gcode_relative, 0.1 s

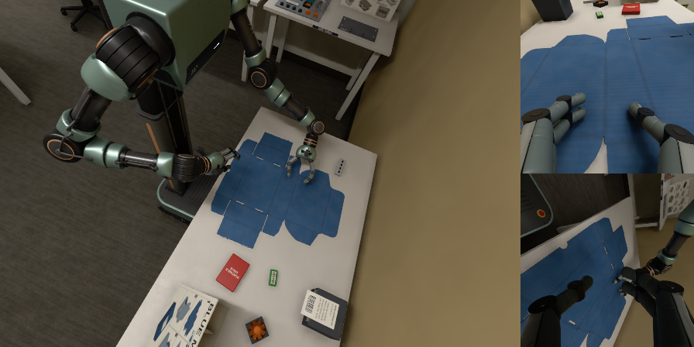R 281 -130 952, 34 71 -62, 26 56 79, 39, tips 0 -29 145, 12 28 146, -12 28 146. L 550 9 822, 7 -77 -63, -99 0 -11, 60, tips 0 39 145, 12 -38 146, -12 -38 147. Base. Camera 476 -592 1753, -8 50 -86, 91 38 14

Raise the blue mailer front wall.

T1 G91 G1 X-11.5 Y0.6 Z-15.9 A-1.9 B0.9 C-0.7 S39.1
T2 G91 G1 X0.0 Y0.0 Z0.0 A0.0 B0.0 C0.0 S45.3
